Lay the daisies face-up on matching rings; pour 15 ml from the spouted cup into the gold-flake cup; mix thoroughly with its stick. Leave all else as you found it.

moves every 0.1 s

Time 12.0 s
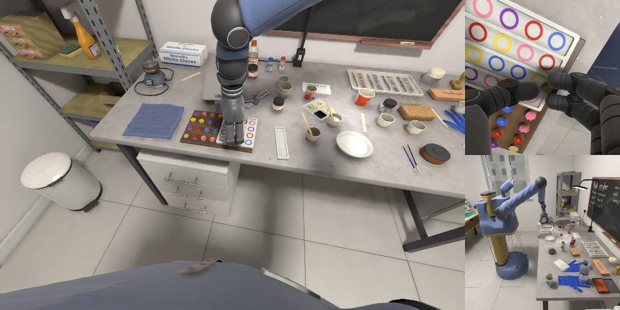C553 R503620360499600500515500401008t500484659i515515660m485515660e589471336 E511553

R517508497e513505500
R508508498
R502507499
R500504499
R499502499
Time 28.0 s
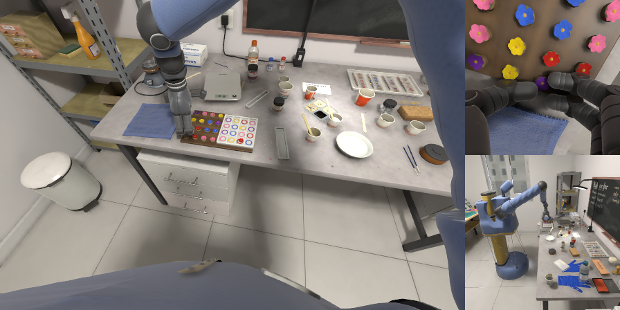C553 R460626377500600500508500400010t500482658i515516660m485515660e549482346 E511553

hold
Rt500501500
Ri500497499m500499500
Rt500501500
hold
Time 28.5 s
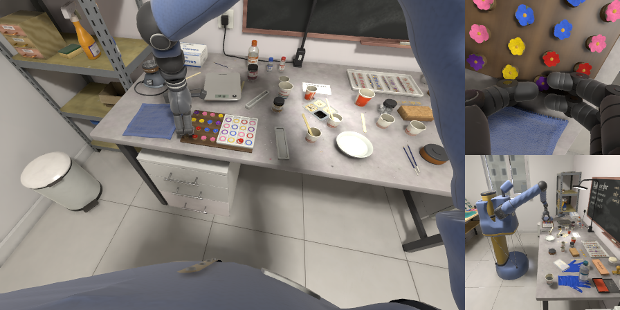C553 R460626377500600500508500400008t500484658i515515660m485513660e549482346 E511553

Rm500499500
Rt500501500
hold
R499498499
Rt500501500
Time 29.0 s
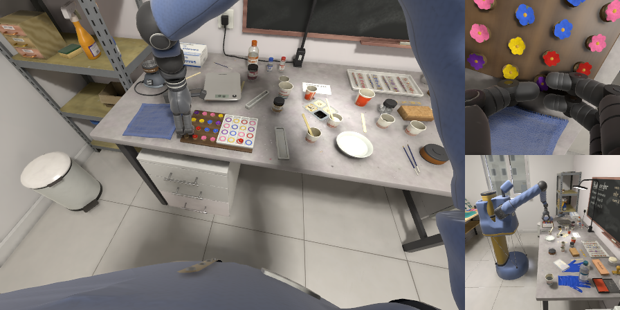C553 R460625377500600500508500400006t500484658i515513660m485513660e549482346 E511553

R500497499
R500497499
R499496500
R499496500
R500495499
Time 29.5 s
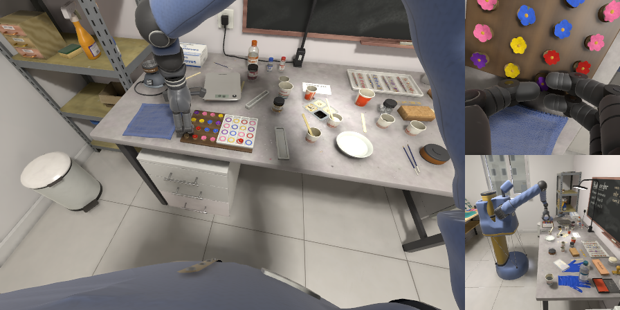C553 R460624377500600500508500400005t500485658i515513660m485513660e550482346 E511553

R500495499m500501500
R500496499t500499500
R499497499
hold
hold
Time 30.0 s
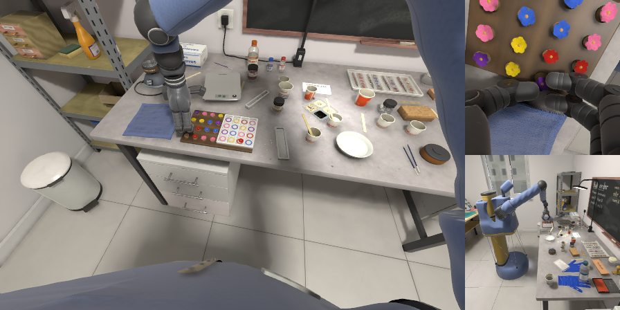C553 R460623377500600500508500400007t500484658i515513660m485513660e550481345 E511553

Rt500501500m500499500
R500497499
R501495499
R506494499e504495497
R513494497
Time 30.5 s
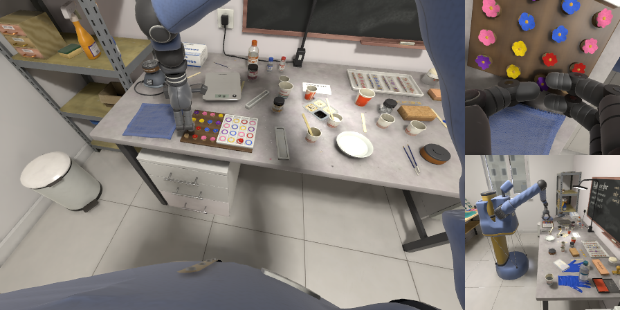C553 R462621376500600500508500400005t500485658i515513660m485513660e551479344 E511553

R525494495m500501500
R537496493t500499500
R545498492
R547501491e539493494
R544503492500499499500
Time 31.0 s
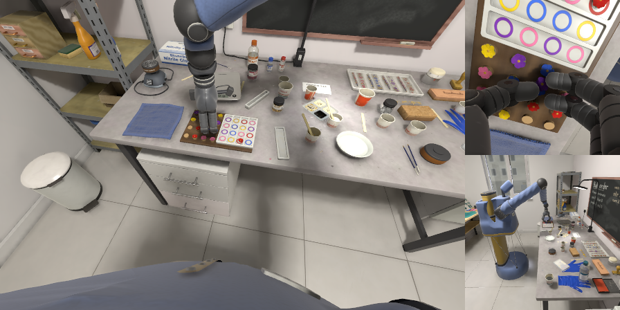C553 R481620373499600500508500400007t500484658i515513660m485513660e569475341 E511553

R535504493t500501500
R523506495m500499500
R511507498
R503505499
R500503499
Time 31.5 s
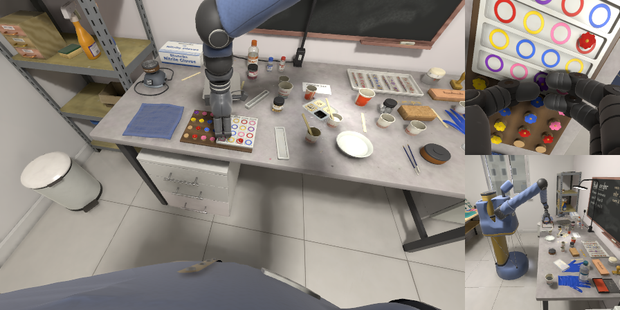C553 R493624371500600500509500400006t500485658i515513660m485513660e578475341 E511553

R499502499m500501500
hold
Rt500499500
hold
hold
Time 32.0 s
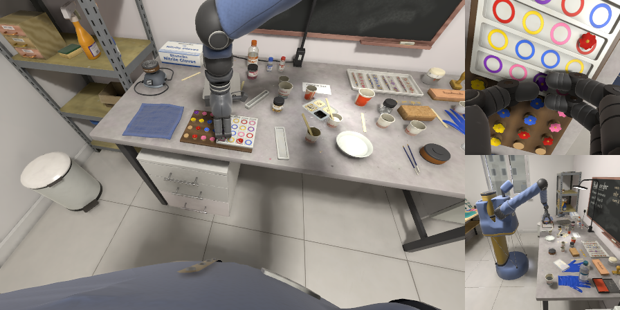C553 R493625371500600500509500400007t500484658i515513660m485513660e578476341 E511553

hold
Rt500501500
R498499499m500499500
hold
hold
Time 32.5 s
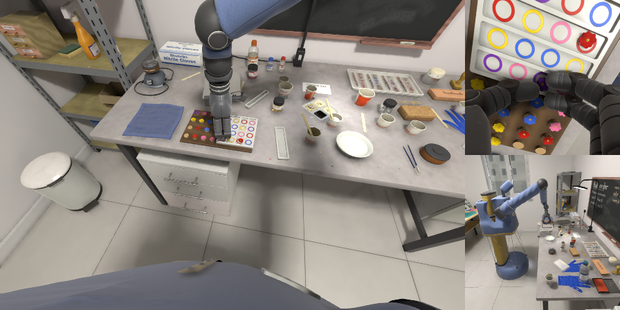C553 R493625371500600500509500400006t500485658i515513660m485513660e578476341 E511553

hold
Rt500499500i500501500m500501500
Rt500496500i500504500m500504500
Rt500494500i500507500m500507500
Rt500494500i500507500m500507500
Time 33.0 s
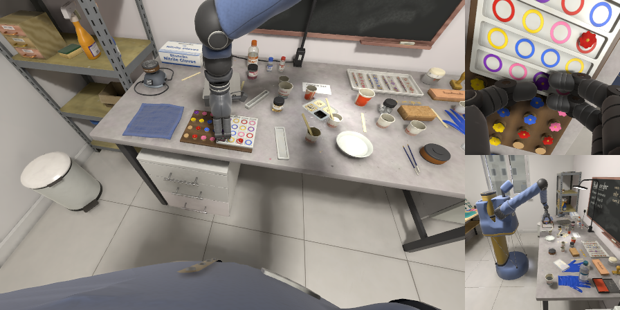C553 R493625371500600500509500400015t500480658i515518660m485517660e578476341 E511553

hold
hold
hold
hold
R499497500
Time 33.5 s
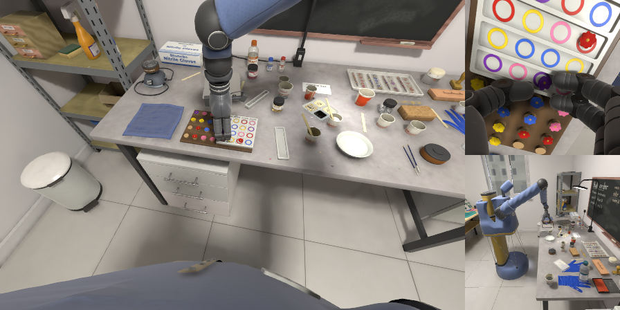C553 R493625371500600500509500400021t500478658i515521660m485521660e578476341 E511553

R499495500
R497492500
R493490502
R486489506
R477490510e480499502
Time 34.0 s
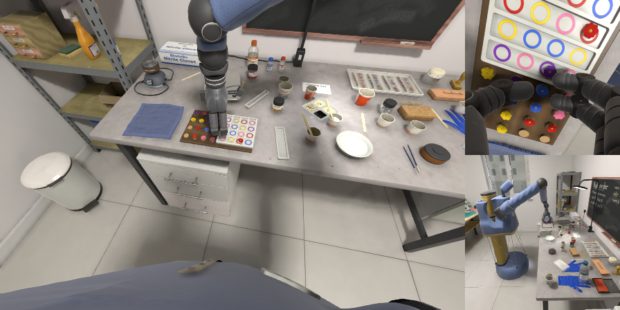C553 R488620373500600500509500400021t500478658i515521660m485521660e576474341 E511553

R470492514e473502504
R464495517e468505506
R463499518e467509508
R463502518e467512508
R467504516e469513507
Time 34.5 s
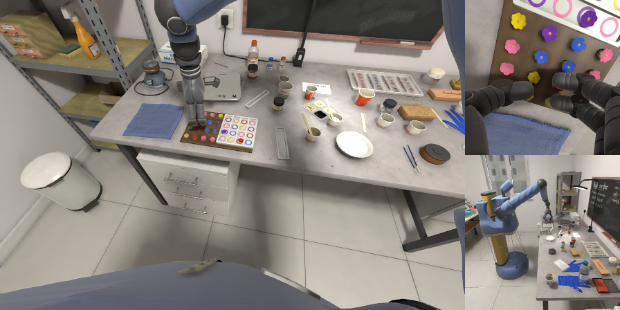C553 R469619383500600500509500400021t500478658i515521660m485521660e558477343 E511553

R472507514e473514507
R479509510e481513506
R488509505e489511505
R496508501e496508504
R499507499
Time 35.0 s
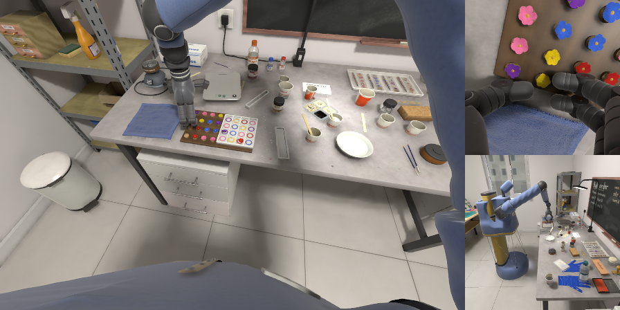C553 R462625387501600500509500400021t500478658i515521660m485521660e548482346 E511553

R499504499
hold
R500499500
R500499499
hold
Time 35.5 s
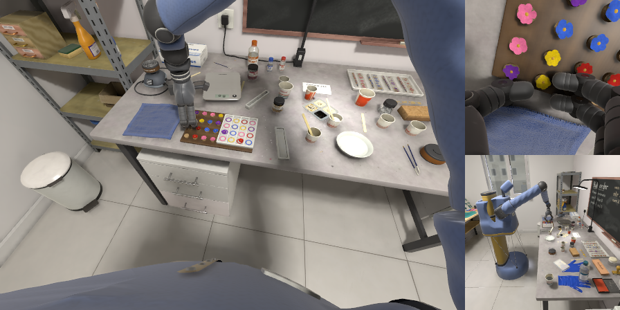C553 R462626387500600500509500400021t500478658i515521660m485521660e548483346 E511553

hold
hold
hold
hold
R501499499t500502500
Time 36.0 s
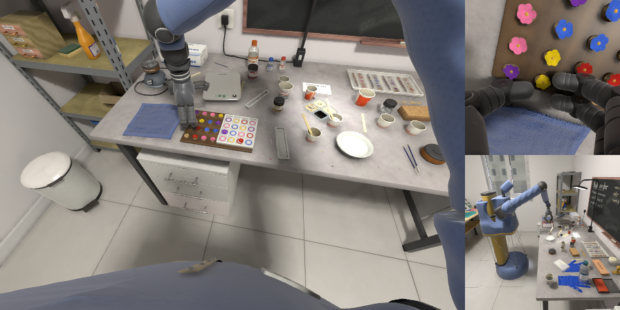C553 R462626387500600500509500400021t500478658i515521660m485521660e548483346 E511553

Rt500506500i500495500m500496500
hold
Rm500496500
Rt500499500i500499500m500499500
R500498499t500500499i500499500m500499500
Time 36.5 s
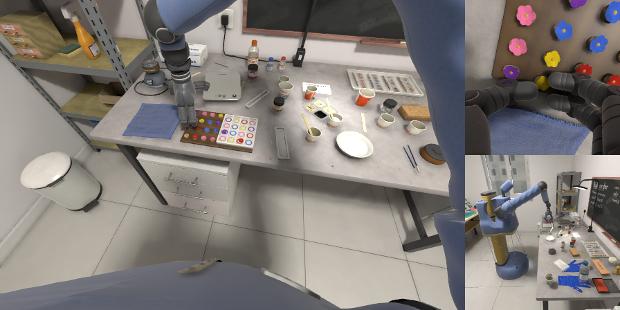C553 R462626387500600500509500400012t500482658i515517660m485517660e549483346 E511553

Rt500501500i500497500m500497500
R500496499t500501500i500499500m500499500
R500494499t500501500i500498500m500499500
R503492499i500499500
R508491499t500502499m500498499
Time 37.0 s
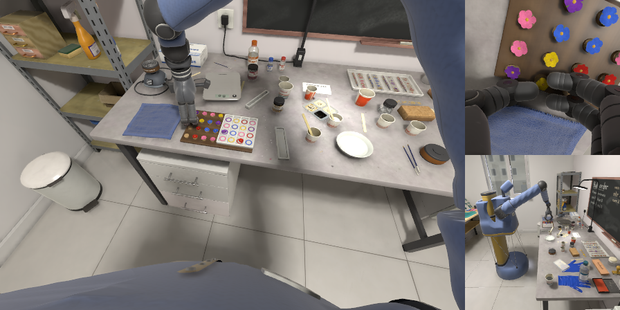C553 R463623387500600500509500400009t500484658i515514660m485515660e550482346 E511553

R517490499i500499499
R526490498
R534491498i500498499m500499500e529491496
R539492499i500499500e532491495
R541494499e535493494
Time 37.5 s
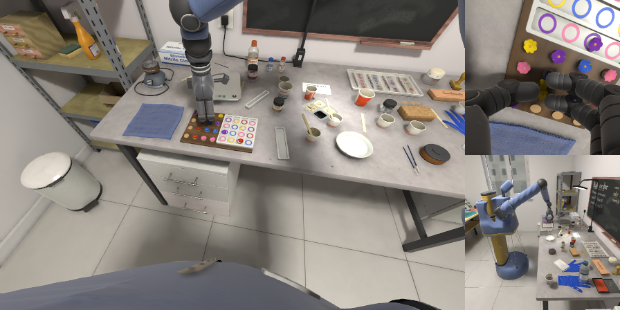C553 R481619387500600501509501400006t500485657i515513659m485513659e563476343 E511553

R541498498t500501500i500499500e534496495
R540501498e532498495
R538503499m500499500e529500496
R531505499e524502497
R524506499e517503499
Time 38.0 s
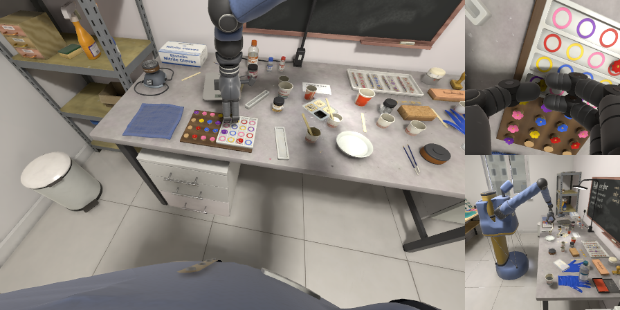C553 R501621386500600500509500400004t500486657i515513659m485512659e581474340 E511553

R514507499
R506507499
R502507499t500500501i500500501
R500505500m500501501
hold
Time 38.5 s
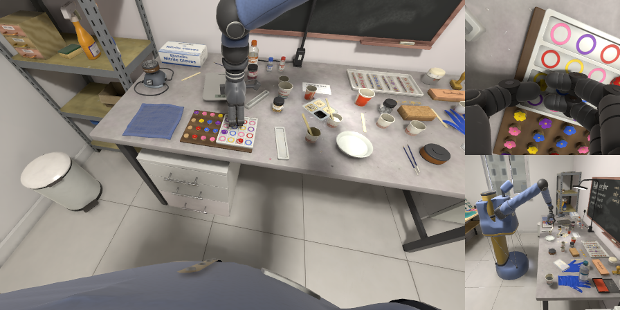C553 R504624386500600500509500400005t500486658i515513660m485512659e584477340 E511553

hold
hold
hold
R498499499
Ri500501500
hold
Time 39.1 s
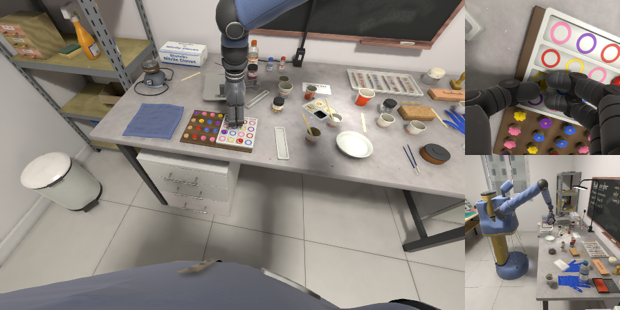C553 R504624386500600500509500400005t500486658i515513660m485513660e583477341 E511553

hold
Rt500499500m500501500
Rt500496500i500503500m500504500
Rt500493500i500506500m500507500
Rt500493500i500507500m500507500
